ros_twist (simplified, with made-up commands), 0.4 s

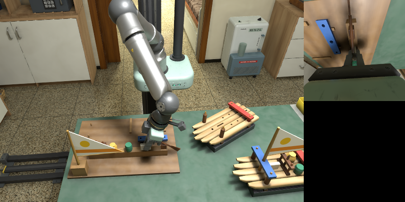R 557 -67 63, -1 -35 -94, 100 -3 0, 11. Camera 1148 -72 780, -77 4 -64, 7 100 -3

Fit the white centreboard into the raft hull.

twist: {linear: {x: 0.000, y: 0.000, z: 0.022}, angular: {x: 0.00, y: 0.00, z: 0.00}}
gripper: {position: 0.000}
